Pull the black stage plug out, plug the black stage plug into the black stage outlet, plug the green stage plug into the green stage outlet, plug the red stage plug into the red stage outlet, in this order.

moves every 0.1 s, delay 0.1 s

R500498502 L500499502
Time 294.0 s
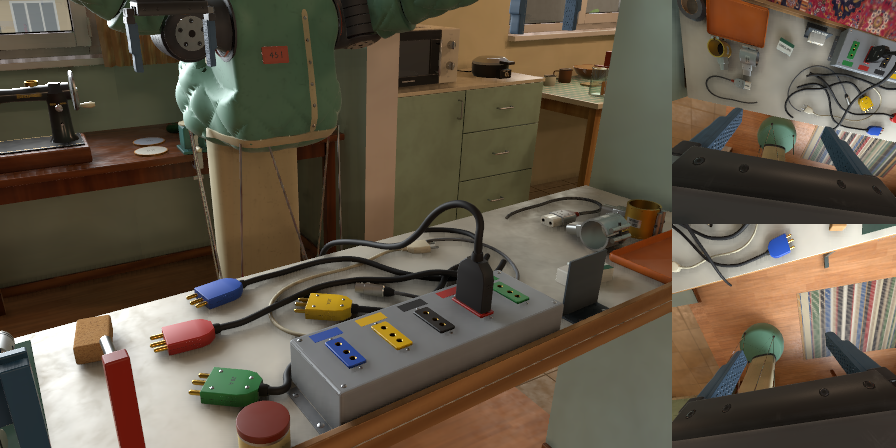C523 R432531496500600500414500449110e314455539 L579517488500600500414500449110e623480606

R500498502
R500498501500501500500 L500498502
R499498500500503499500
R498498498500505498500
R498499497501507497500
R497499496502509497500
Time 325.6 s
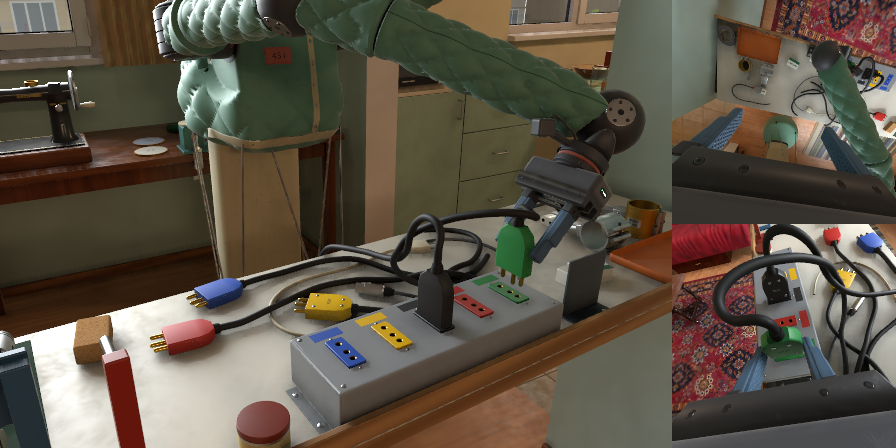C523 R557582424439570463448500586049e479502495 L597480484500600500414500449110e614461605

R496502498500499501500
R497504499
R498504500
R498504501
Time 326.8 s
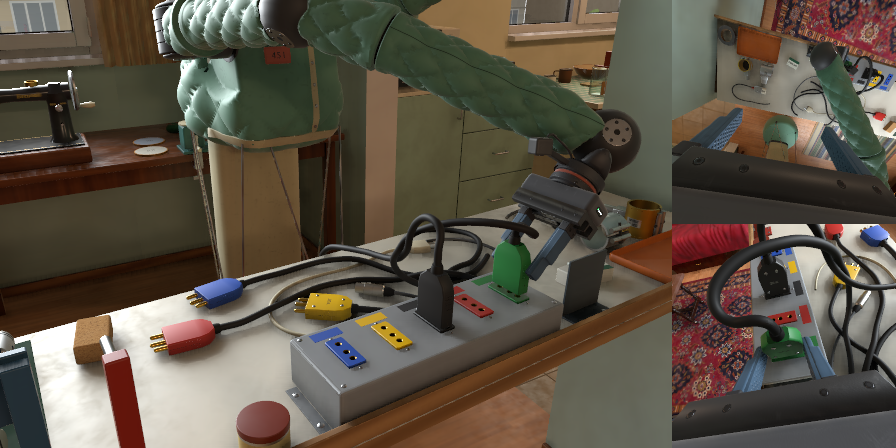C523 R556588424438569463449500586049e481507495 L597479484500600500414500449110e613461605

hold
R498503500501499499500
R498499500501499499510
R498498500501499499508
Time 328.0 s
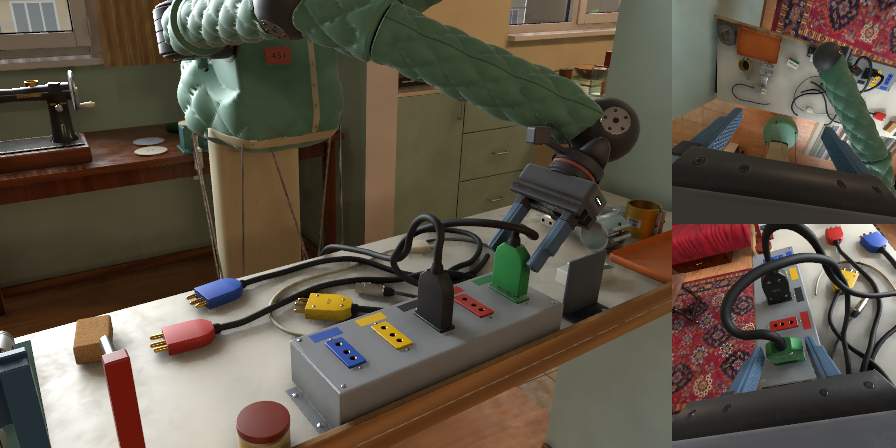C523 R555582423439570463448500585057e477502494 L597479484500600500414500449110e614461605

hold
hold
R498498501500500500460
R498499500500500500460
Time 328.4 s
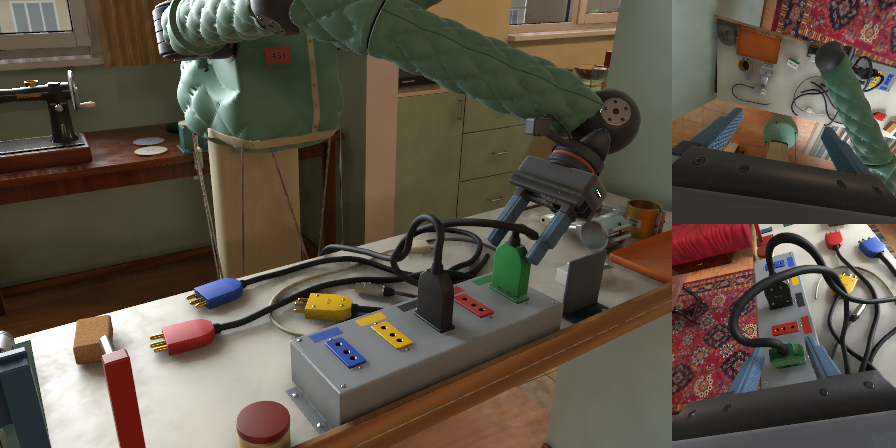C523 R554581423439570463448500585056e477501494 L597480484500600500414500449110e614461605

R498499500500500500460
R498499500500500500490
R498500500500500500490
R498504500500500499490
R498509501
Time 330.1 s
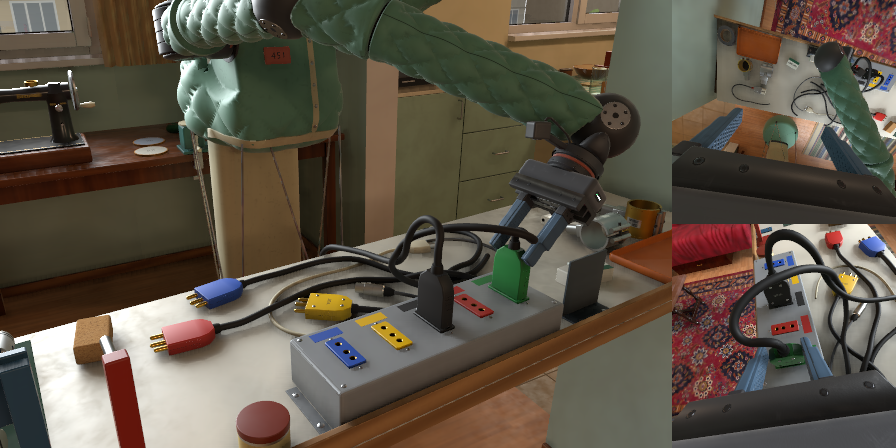C523 R554582422439570463448500585046e477502494 L597480484500600500414500449110e613461605

hold
hold
R497498502500500500500
hold
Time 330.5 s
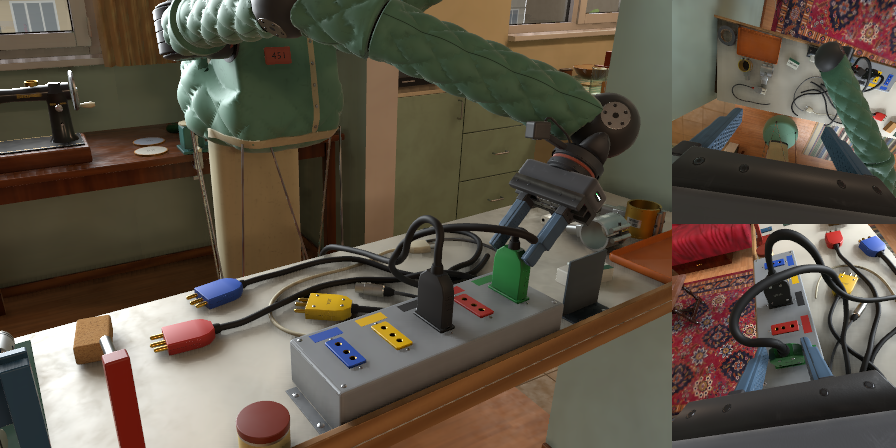C523 R554582422439570463448500585046e477502494 L597480484500600500414500449110e614461605

hold
hold
R497497502500500500500
hold
hold
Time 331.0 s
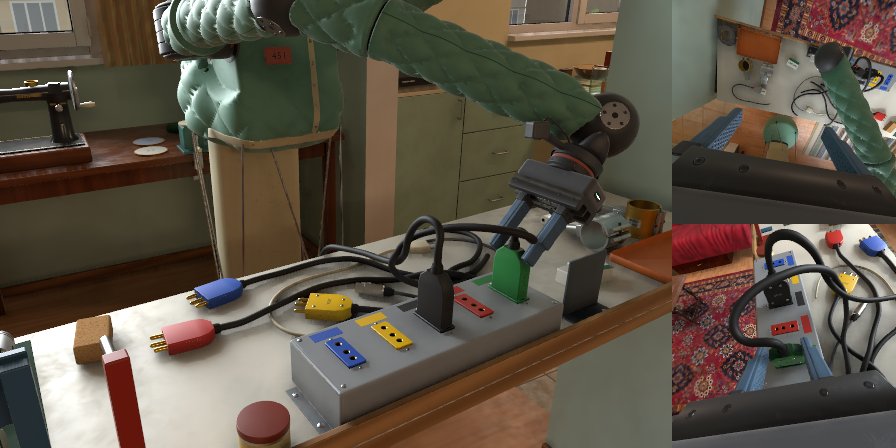C523 R554582423439570462448500585046e476501493 L597480484500600500414500449110e614461605

hold
R497498502500500500524
R498498501
R499499500
hold
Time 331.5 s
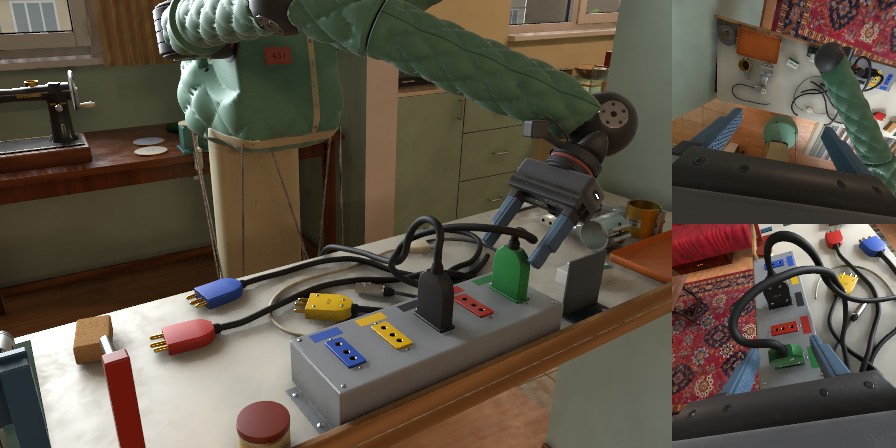C523 R554582423439570462448500585070e476501493 L597479484500600500414500449110e614461605

hold
hold
hold
R501495503
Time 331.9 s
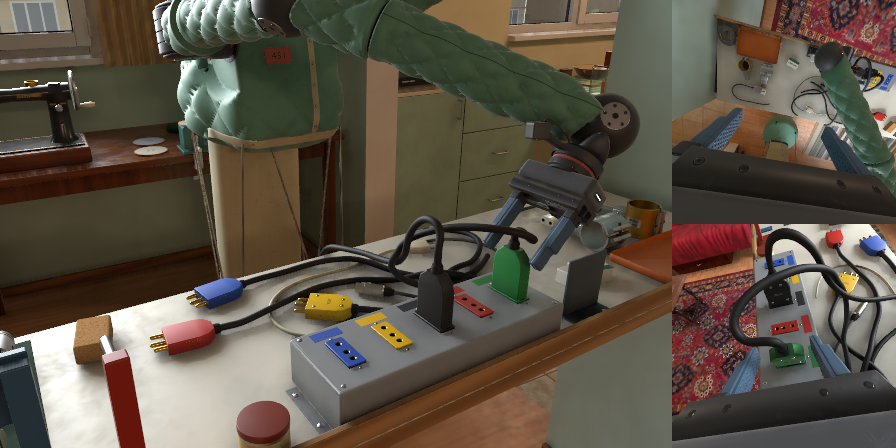C523 R555583422439570462448500585070e477502494 L597480484500600500414500449110e614461605

R507488507
R513479512501503499500
R517471516502507497500
R510467518503514492500
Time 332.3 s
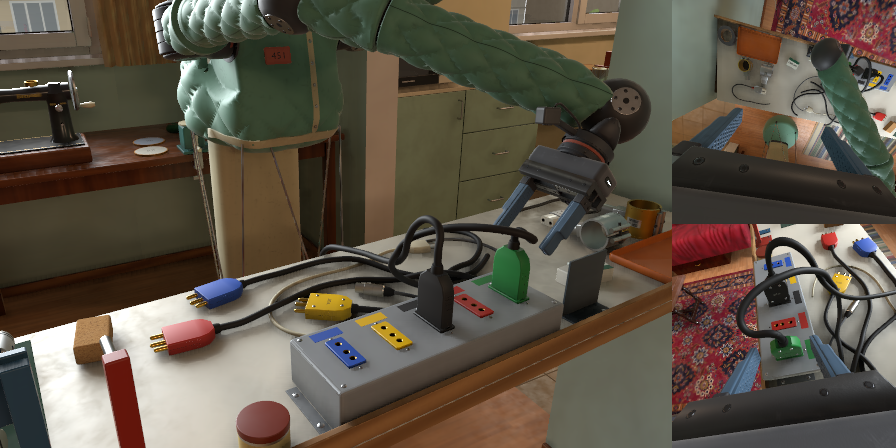C523 R560575427439571466452500588070e481500496 L597479484500600500414500449110e614461605

R496466518505524487500
R480470513506530483500
R470477511505532481500
R465484508503532481500 L496498500
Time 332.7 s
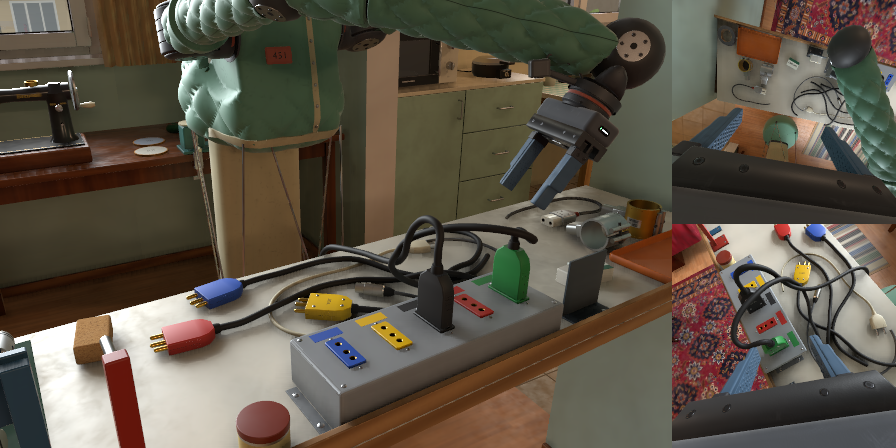C523 R554562433452587496494501600070e468494491 L597480484500600500414500449110e613461605

R463488506501533481500
R465494505498532482500e443500478
R464497503496532482500e438500480 L501499502
R464500502494532482500e436502483
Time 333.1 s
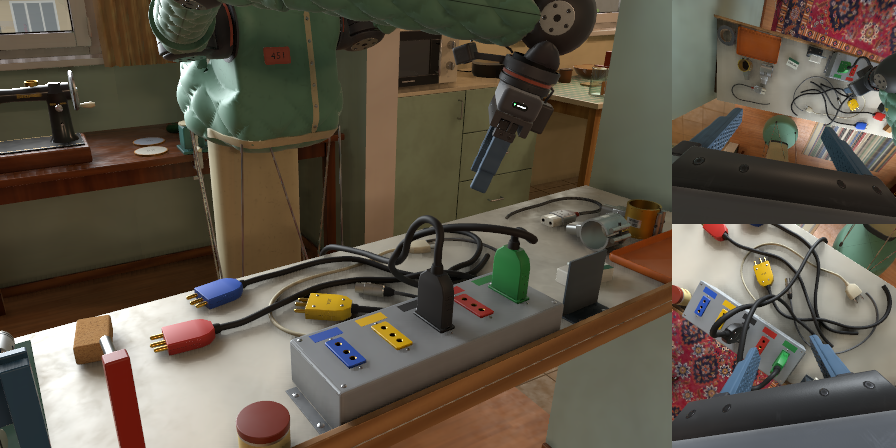C523 R542560435474596508534501594070e438490481 L597480484500600500414500449110e614461605

R462503499492533483503e433503487
R463506498491531484500e439503492
R463508497489531485500
R464510496487531487500
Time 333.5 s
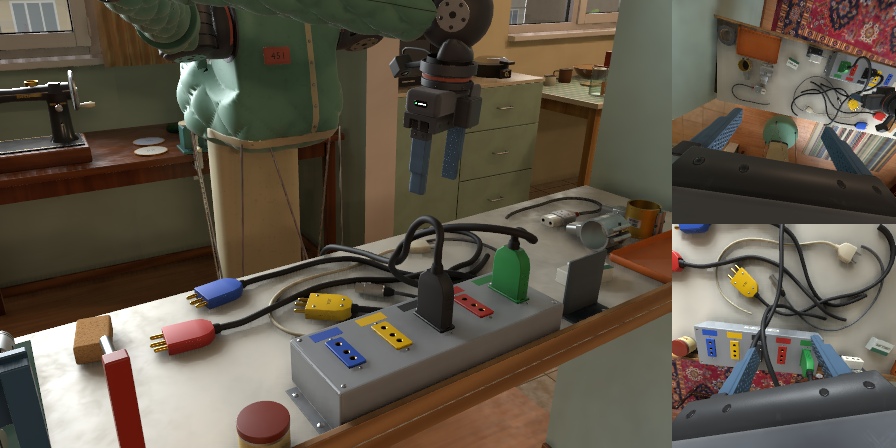C523 R526563434500600499573501569073e407487478 L597480484500600500414500449110e614461605

R464511495485532489500
R464514495484532491500
R465514496484531493500
R464516495482532495500
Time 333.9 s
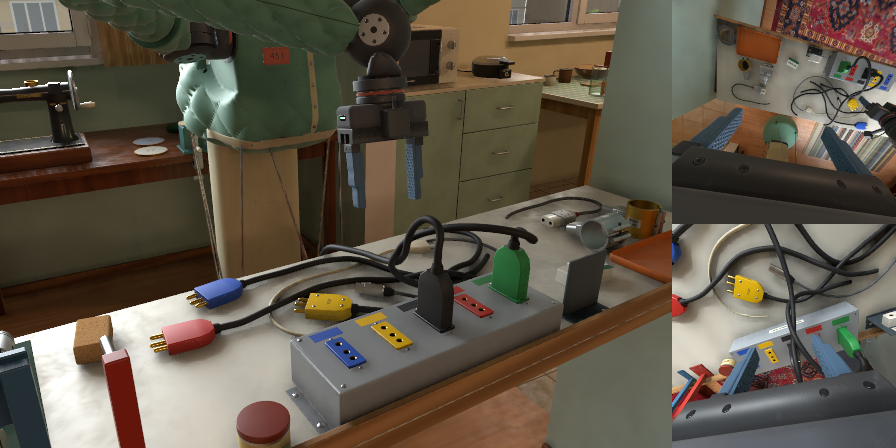C523 R510569432507596474596500527073e387485480 L597479484500600500414500449110e614461605

R465516495482531497500e493496502
R463517495482531499500e501502499
R463517496482531502500e505518494
R463520496482531504500e514523491
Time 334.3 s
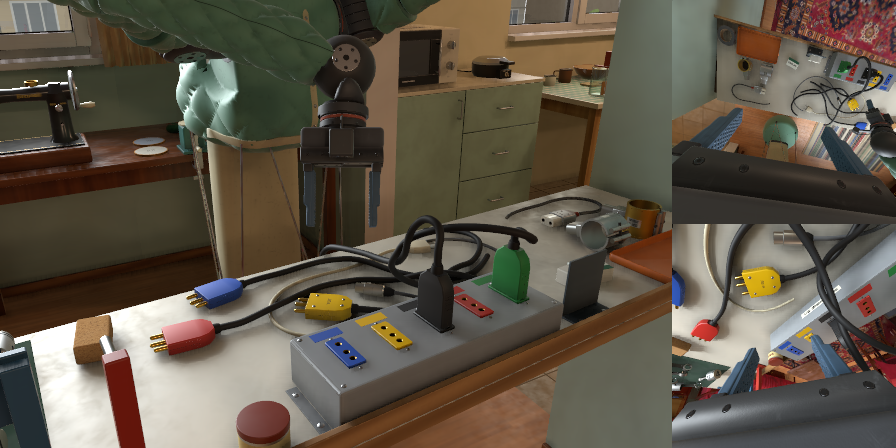C523 R495577430491586449598500482073e382486481 L597479484500600500414500449110e614461605

R463520496482531506500e518526490
R463520497483532508500e524530489
R462522499484533511500
R464521500485532513500 L500498502
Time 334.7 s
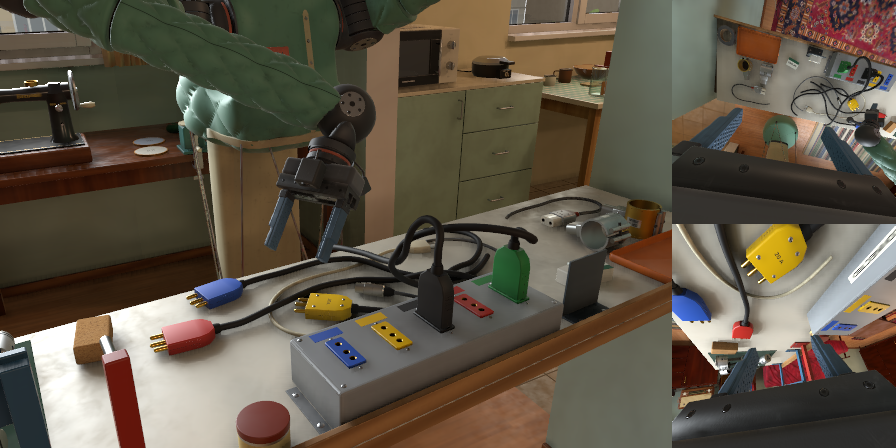C523 R477587428452566443576500435073e388495478 L597480484500600500414500449110e614461605

R465520501486531514500
R467521501489529513500e541520493
R468521500492525512500e535518495
R473515499495517509500
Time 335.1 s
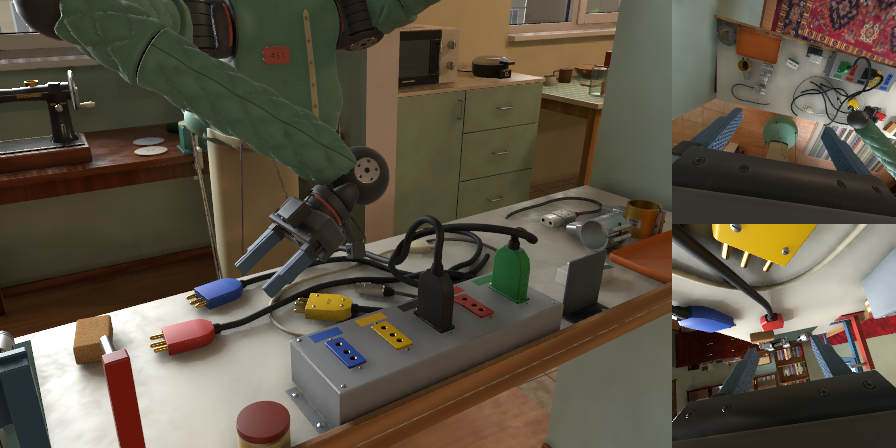C523 R464596427425550457549499413073e399502475 L597480483500600500414500449110e614461605

R479512497
R487505497500502501500
R493502499
hold
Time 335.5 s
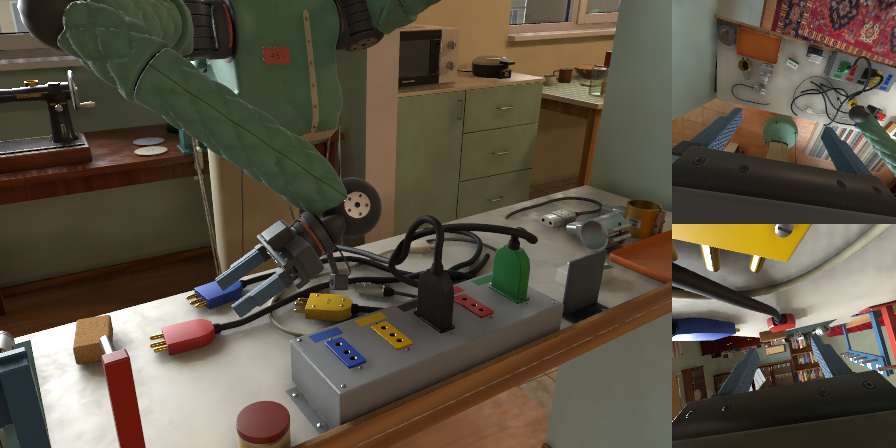C523 R458600426420546462543500410073e398505475 L596479484500600500414500449110e614461605

hold
hold
hold
R499498501
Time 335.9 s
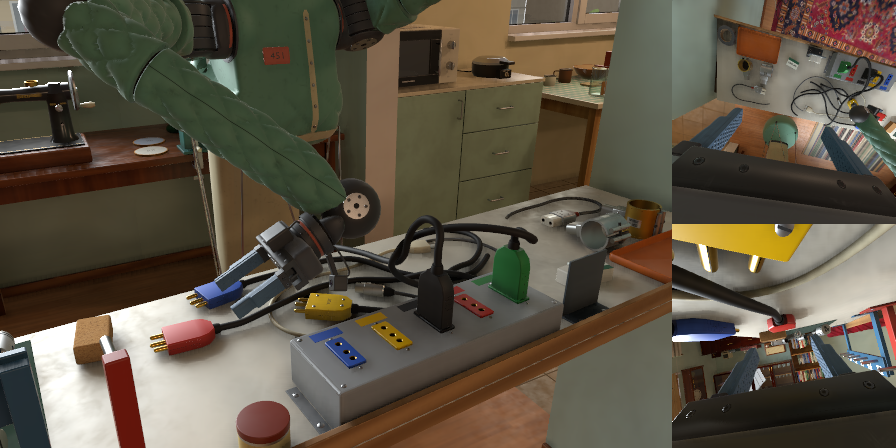C523 R458600426420546462543500410073e399505475 L597480484500600500414500449110e614461605

hold
hold
hold
R500499501
R495503499
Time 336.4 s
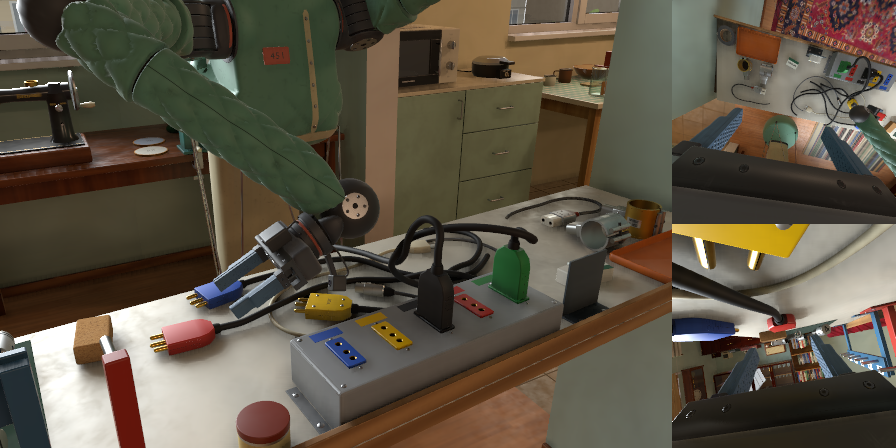C523 R458600426420546462543500410073e398505475 L596479484500600500414500449110e613461605

R490507497500501501500
R485510494
R483511493
R482511493
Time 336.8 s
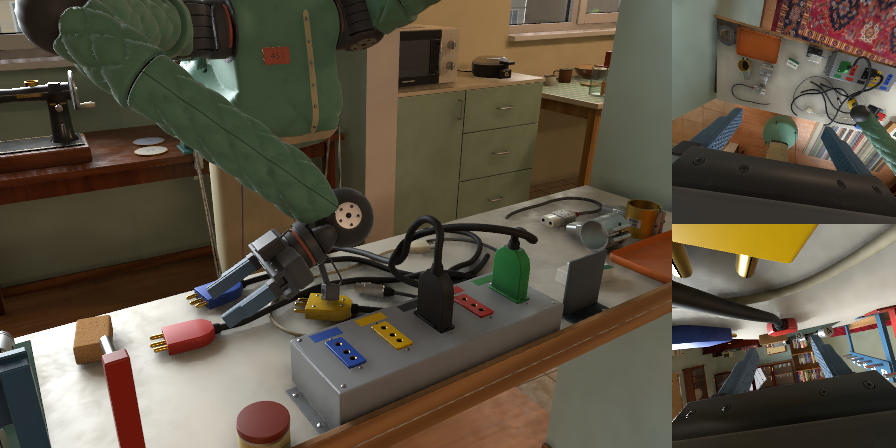C523 R453604423419545463542501409073e396507475 L597480484500600500414500449110e614461605

R483511494499501500489
R485509495
R489507496500500500500e505506499
R493503498e506505499
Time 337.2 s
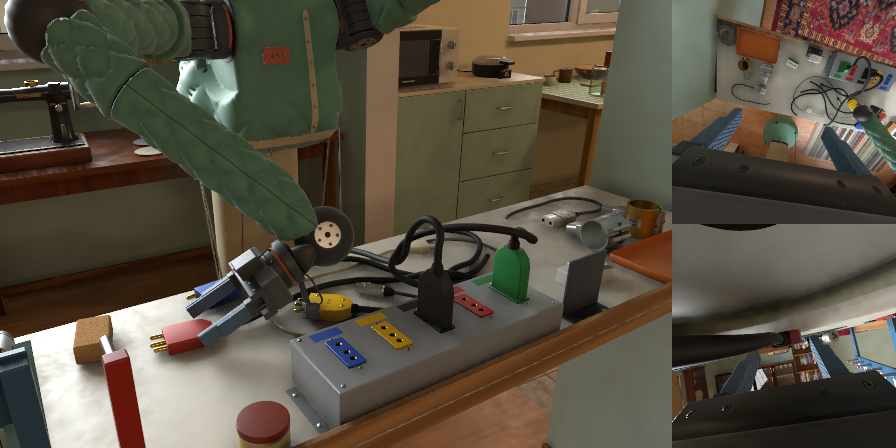C523 R446609421419545463541500409062e393509475 L596479484500600500414500449110e614461605

hold
R499499501
R500499501500500500460
R500499501500500500460
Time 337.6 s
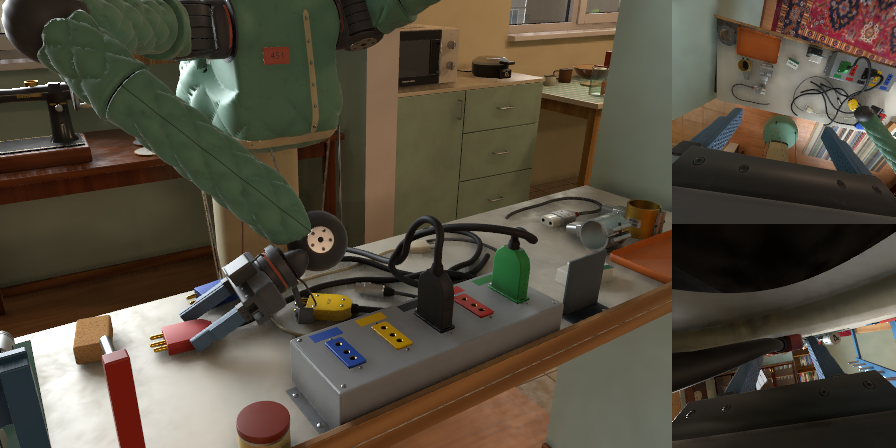C523 R445610420419545463541500409052e392509475 L597479484500600500414500449110e614461605

R500499501499500501490
R500498501499500501490
R500499502500500500490
hold
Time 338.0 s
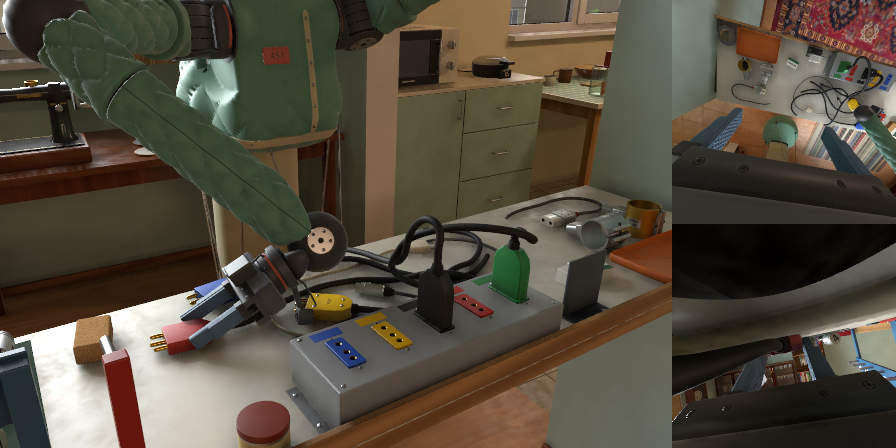C523 R445610420419545463541500409049e392509475 L596479484500600500414500449110e613461605

hold
hold
hold
R500489502
R501479502
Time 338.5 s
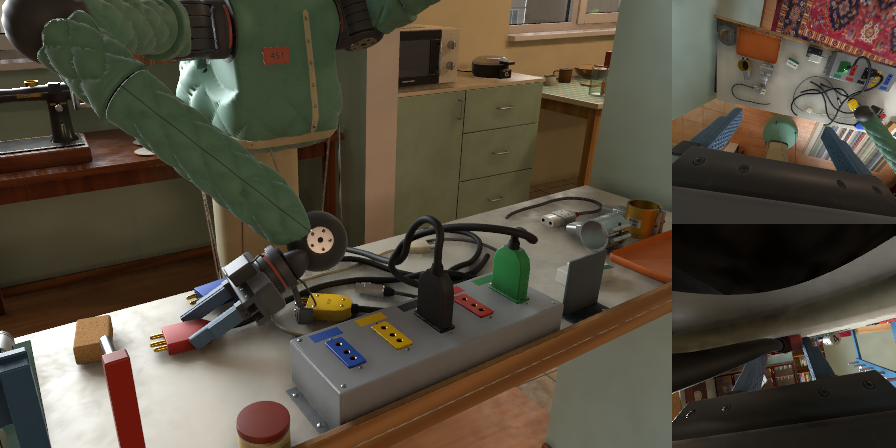C523 R445607420419545463542500409049e392509475 L597480483500600500414500449110e614461605

R504468502500500499500
R507462503501500497500
R516461505503500493500e501485502
R525464507506499488500e501486502
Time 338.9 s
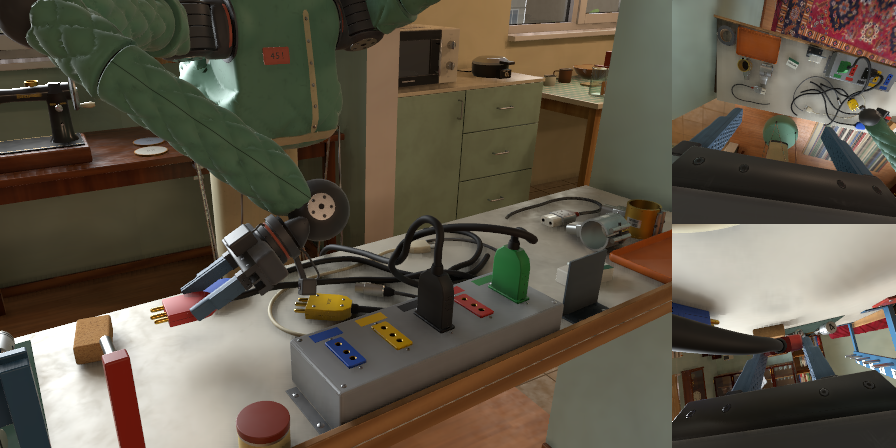C523 R449595421422551464542500409049e388501477 L596479484500600500414500449110e614461605

R535466508509499482500e499490502
R544465510512498477500e498495501
R548465511513498475500e499496501
R550464511513498475500
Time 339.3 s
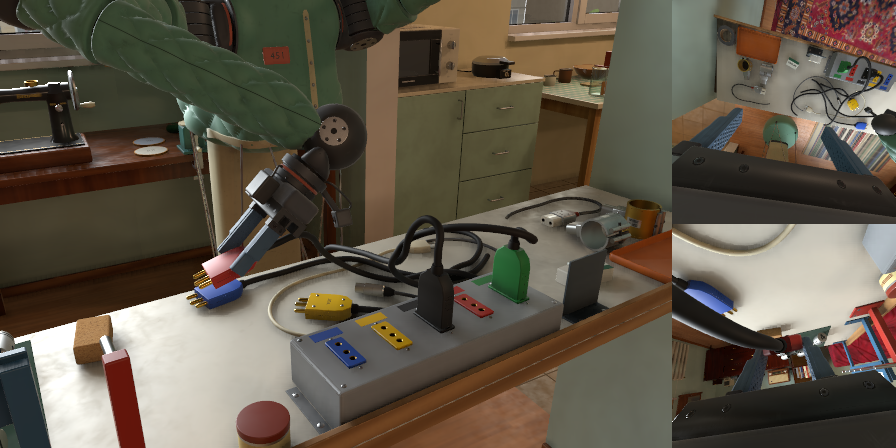C523 R466581424442576472544501410049e384496478 L597479484500600500414500449110e614461605

R551463511513498474500
R552463511514498474500
R553466510514499475500
R556469509513499476500e519509495
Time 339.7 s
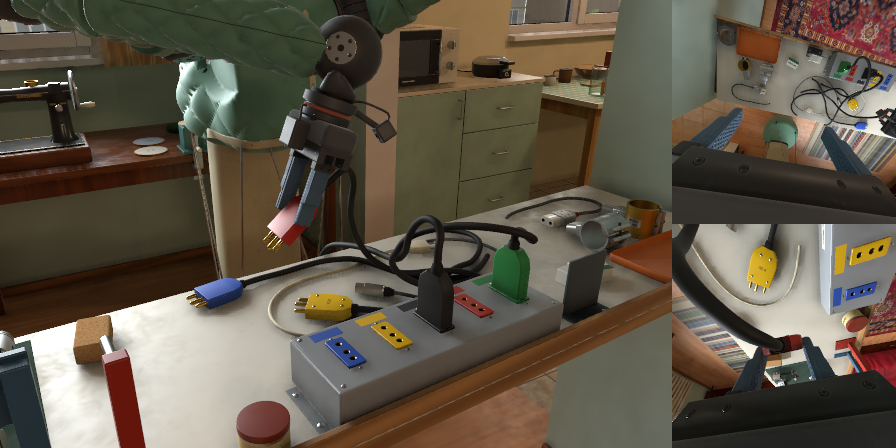C523 R488566427475596488547501412049e383496478 L596479484500600500414500449110e614461605

R560471507513498476500e525511494 L501499502
R561474505513498476500e528512494
R560476503513498477500
R560477498513498478500
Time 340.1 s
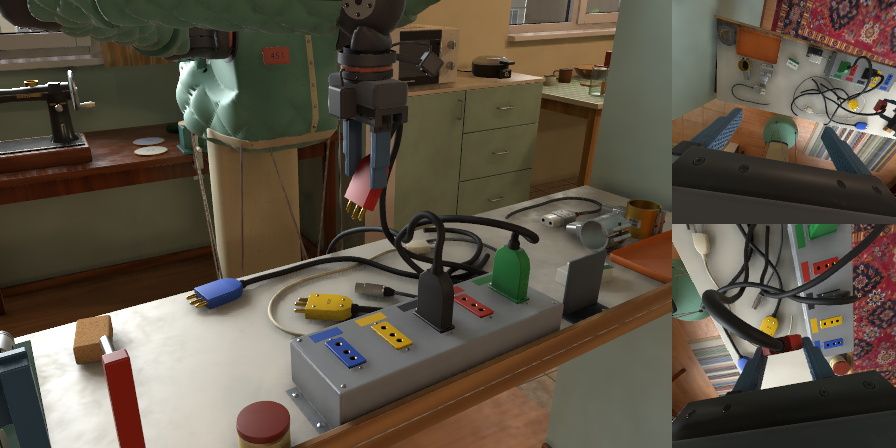C523 R516554428512599508550501413049e391499476 L597480484500600500414500449110e614461605

R555482486510499482500
R550487473507500487500
R542492462504500492500
R534498456
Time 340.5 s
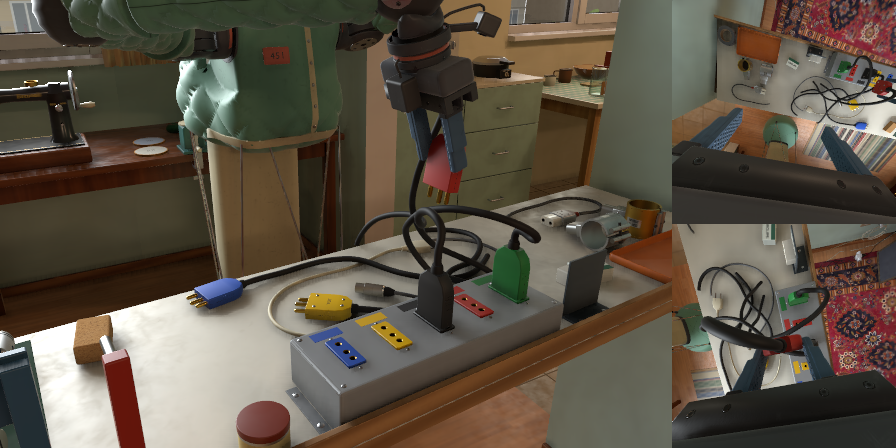C523 R535550414528594517551501414049e409505474 L597480484500600500414500449110e614461605

R528506456
R522516463
R514527475
R508536487
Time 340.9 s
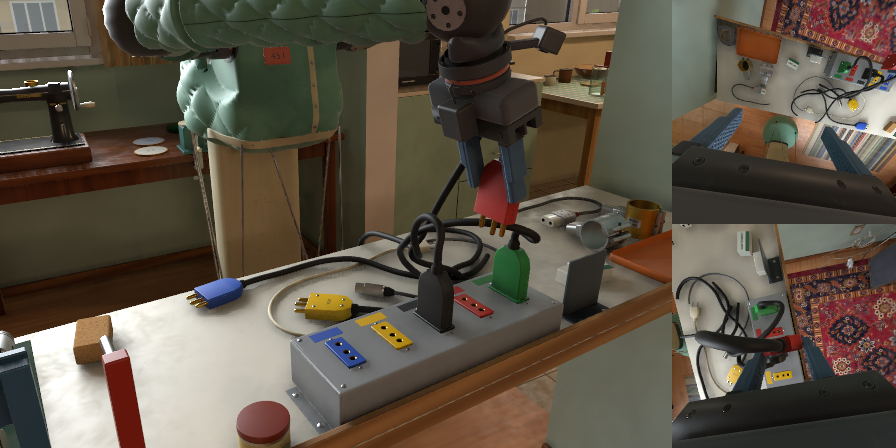C523 R544558400528594517551500414049e430509476 L597480484500600500414500449110e614461605

R502542495
R499541500 L498498501
R497537505
R497529511
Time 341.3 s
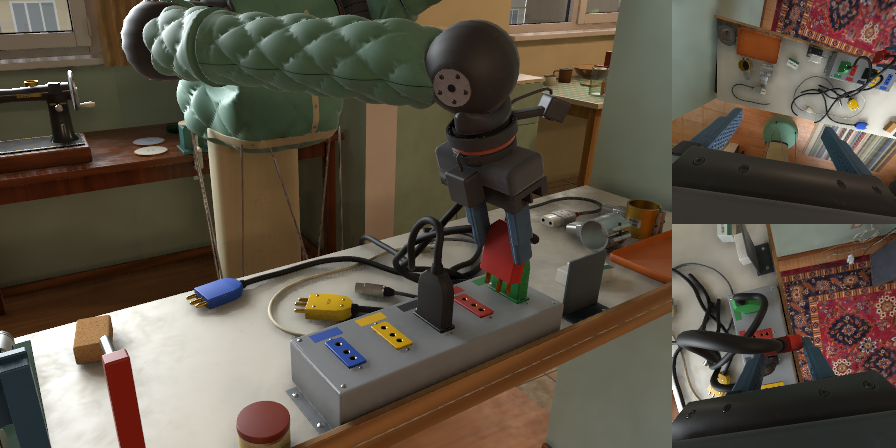C523 R544575400528594517551500414049e431518475 L597479484500600500414500449110e614461605

R498517517
R497509523
R496504525
R496502525
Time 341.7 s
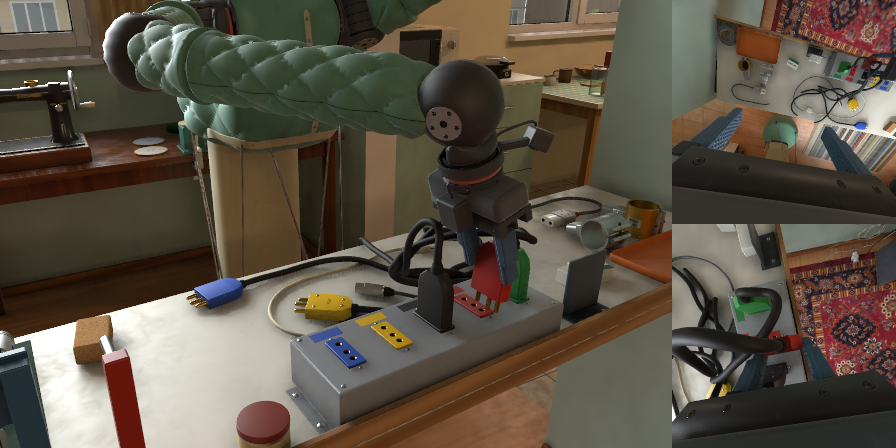C523 R543580408528595516551500414049e423520474 L597479484500600500414500449110e614461605

R497500521e501503500 L500499502
R498499517501500500500
R498499511
R500499507
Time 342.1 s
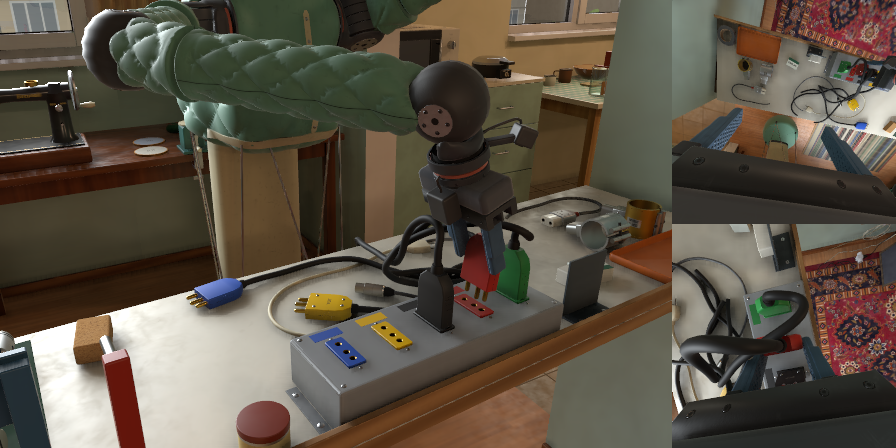C523 R542580415528594517551500414049e418519474 L597480484500600500414500449110e614461605

R500498504
hold
hold
hold
hold
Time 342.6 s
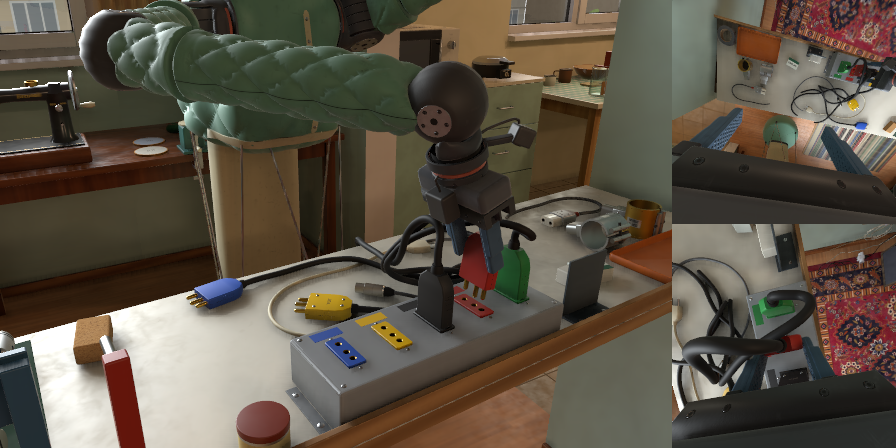C523 R542580415528594517551501414049e418519474 L597480484500600500414500449110e614461605

R500502502
R500506502
R500507502500500499500
R499506501500500498500
R498506501501500498500
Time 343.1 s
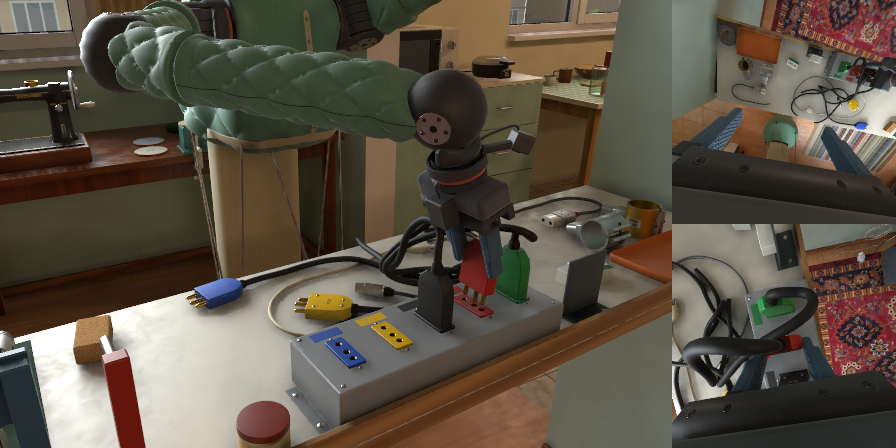C523 R542583415529594517551500414049e417521473 L597480484500600500414500449110e614461605

R498507501501500498500
R499507501501500497500
R499509501502500497500
R499511501
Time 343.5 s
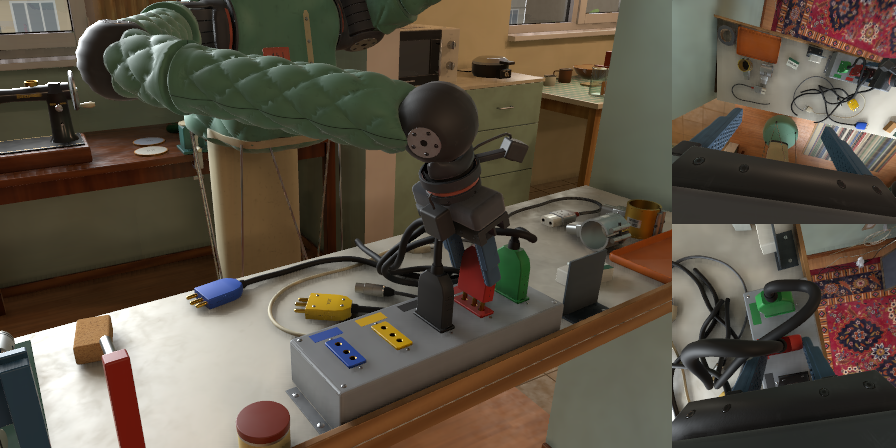C523 R541586415533592519551500414050e416524473 L596479484500600500414500449110e614461605

R499510501502500498500
R499505501503500496500
R499500501504500494510
R499499501502500496508
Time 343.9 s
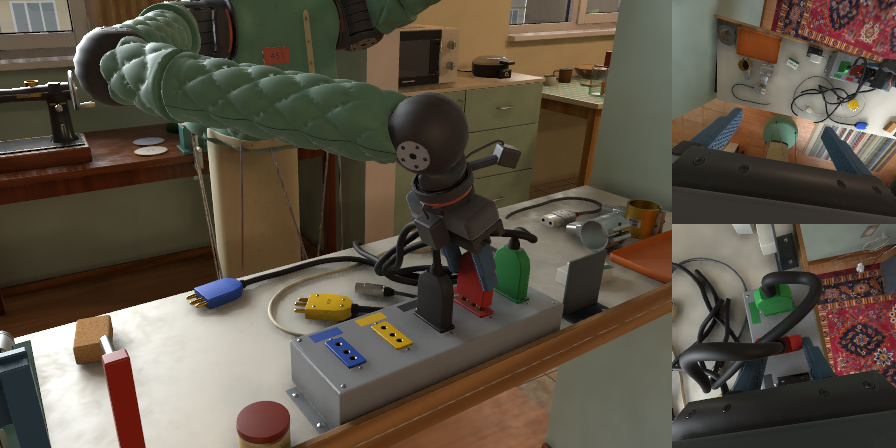C523 R541586415537590522551500414049e414526473 L597480484500600500414500449110e614462605

hold
L499497503
R500497503
R502493503
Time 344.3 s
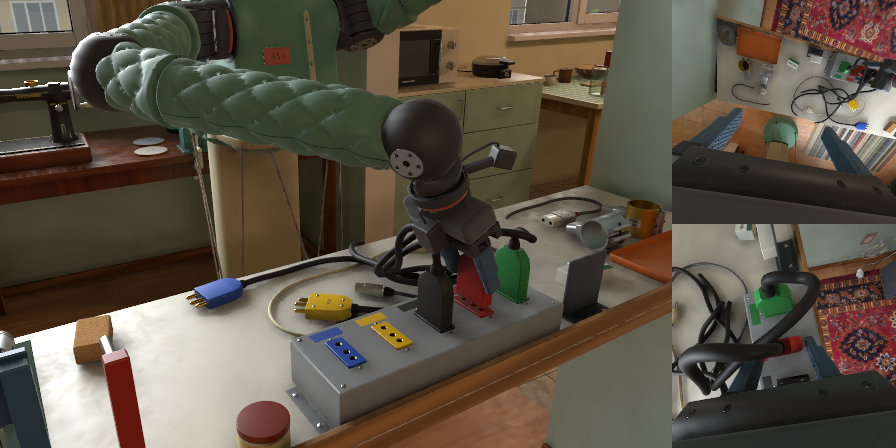C523 R541587415539589523551500414057e413527473 L597480484500600500414500449110e614461605

R505487504
R505485505
R505486506
R503491504
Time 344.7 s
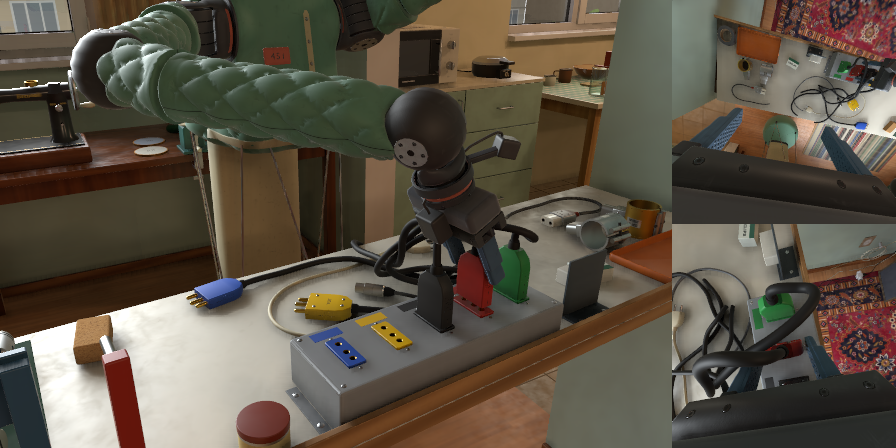C523 R543583416539589523551500414057e414525473 L597480484500600500414500449110e614461605

L500499502
hold
R500498502500500500460
R500498502500500500460
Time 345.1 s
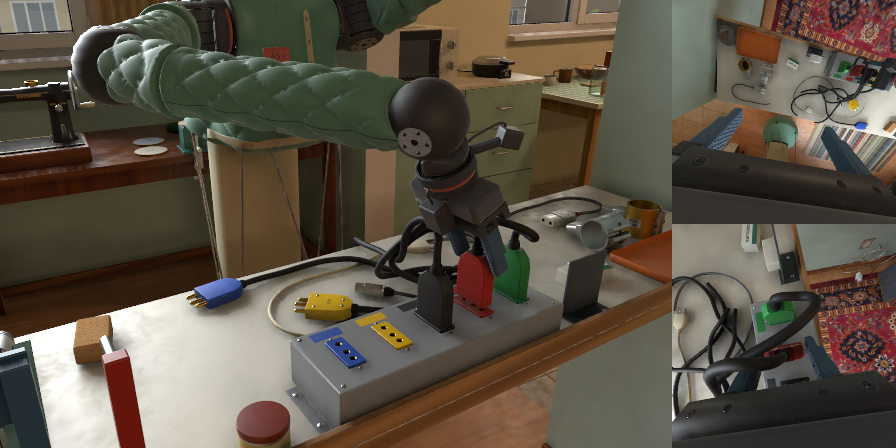C523 R543581416540589523551500414057e414524473 L597480484500600500414500449110e614461605

R500498501500500500460
R500498501500500500490
R500499501500501500490
R500504501500501500490
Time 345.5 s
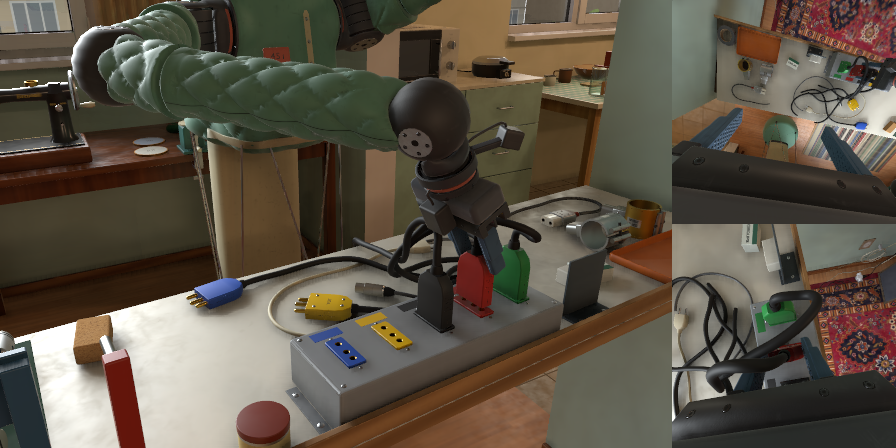C523 R543581416540589523551500414047e414524473 L597480484500600500414500449110e614461605

R500509502
R500513502
R500514501500500501500
R500514501
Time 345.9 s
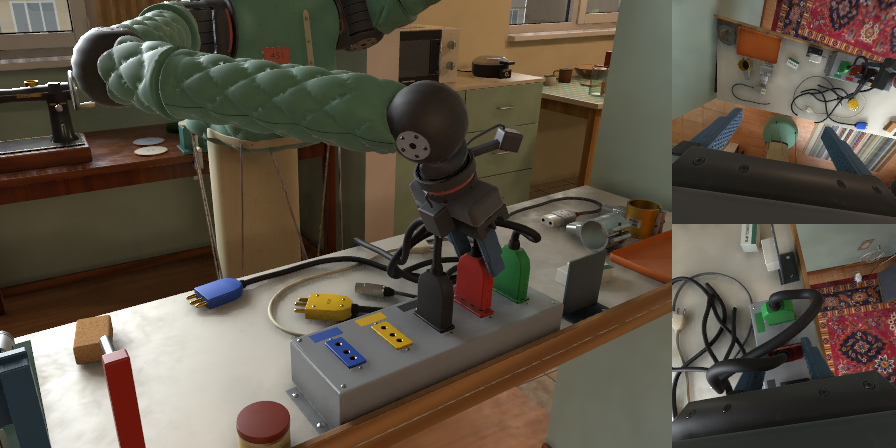C523 R543582416540589523551499414047e414526473 L596479484500600500414500449110e614462605

R500515501
R500515501
hold
R499507502
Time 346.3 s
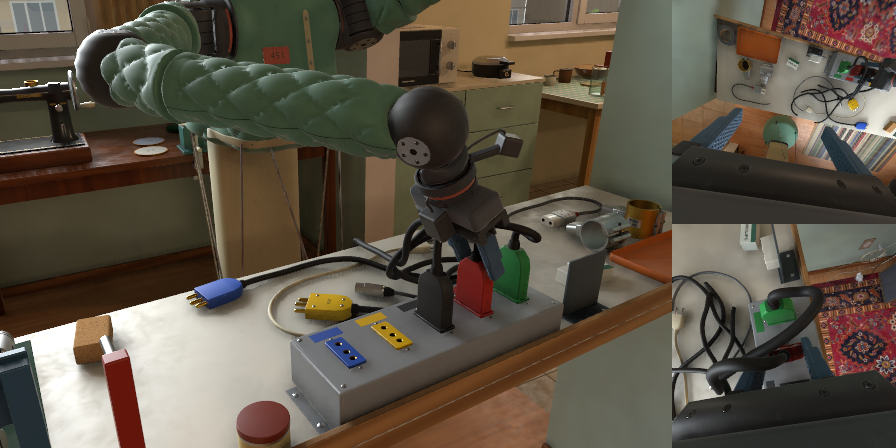C523 R544583416540589524551500414047e415526473 L597480484500600500414500449110e613462604

R499502502
R499499502
R499496502
hold
